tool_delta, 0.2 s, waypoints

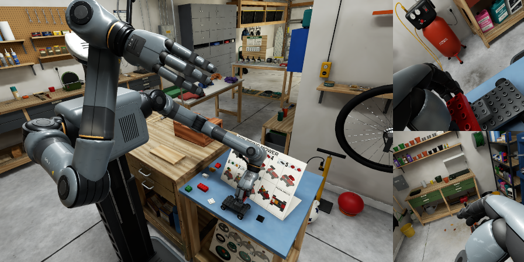R -11 79 433, 74 57 35, 42 1 -91, 96, tips 17 -13 122, 29 106 123, 6 107 125, -18 107 121. L 182 763 750, 0 100 3, 62 -2 79, 58, tips 16 -10 124, 27 -84 124, 6 -85 125, -14 -42 56. Base. Camera 1687, -3 46 89, 100 7 0

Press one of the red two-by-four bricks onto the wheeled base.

R500499500500500500500t500500500i500500500m500500500r500500500 L487490517500500503485t501481498i499510499m500510498r500500500 B500500500
